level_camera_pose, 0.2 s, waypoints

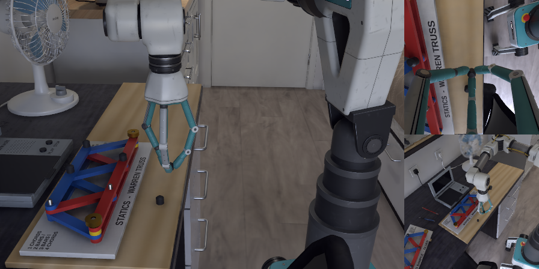R -68 449 772, 0 100 0, 81 0 -58, 10, tips 0 -11 199, 10 6 199, -10 7 199. Base. Camera 513, 0 44 90, 100 0 0
R483612443500600500581500442010t500500500i500500500m500500500 B500500500

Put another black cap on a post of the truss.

R475603436500600500581500442000t500510497i487492495m513492495
